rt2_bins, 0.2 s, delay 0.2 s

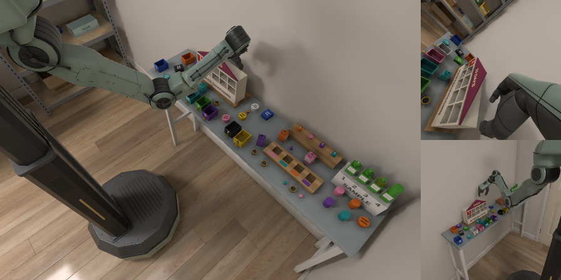R 732 -127 255, 37 -10 -93, 35 93 4, 31, tips 20 21 149, 20 91 150, 8 52 89, -13 48 79. Base. Camera 72 -767 1008, 34 44 -83, 77 -63 -2

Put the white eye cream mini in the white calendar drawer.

0 137 102 103 129 132 113 186 128 128 128 128 128 128 128 128 128 128 128 128 128 128 128
